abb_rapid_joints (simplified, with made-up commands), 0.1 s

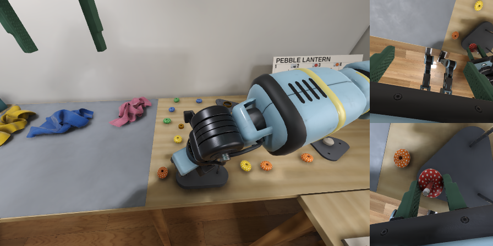R joints 143 24 -107 123 -101 65 72, 457 -29 86, 33 18 -93, 49 -87 1, 36. L joints 161 28 -90 73 -62 115 -129, 515 186 387, 0 0 -100, 0 -100 0, 110. Torso joints 312. Base. Head -4 40. Camera 228 -5 442, 76 -5 -65, -6 -100 0
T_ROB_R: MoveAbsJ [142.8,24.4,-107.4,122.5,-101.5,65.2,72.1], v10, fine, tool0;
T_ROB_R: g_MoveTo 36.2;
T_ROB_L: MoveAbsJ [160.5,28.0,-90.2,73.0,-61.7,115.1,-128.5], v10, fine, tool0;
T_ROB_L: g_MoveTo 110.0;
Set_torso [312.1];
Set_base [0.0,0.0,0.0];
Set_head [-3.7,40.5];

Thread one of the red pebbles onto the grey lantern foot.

T_ROB_R: MoveAbsJ [138.7,23.7,-110.2,122.4,-107.7,63.6,74.2], v300, fine, tool0;
T_ROB_R: g_MoveTo 0.3;
T_ROB_L: MoveAbsJ [160.6,28.0,-90.2,73.0,-61.7,115.1,-128.5], v10, fine, tool0;
Set_base [-0.2,0.1,0.0];
